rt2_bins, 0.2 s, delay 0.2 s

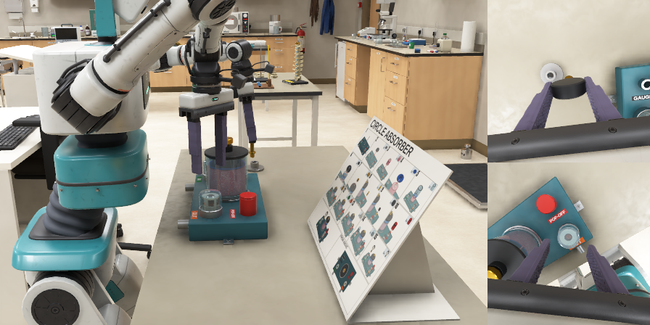R 279 -69 169, 0 0 -100, -74 -68 0, 67. L 440 353 131, 14 -1 -99, -8 -100 0, 57. Base. Camera 214 -1178 506, 12 95 -29, 99 -13 -1

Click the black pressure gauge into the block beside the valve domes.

0 128 128 128 128 128 128 122 116 88 134 128 128 128 163 128 128 128
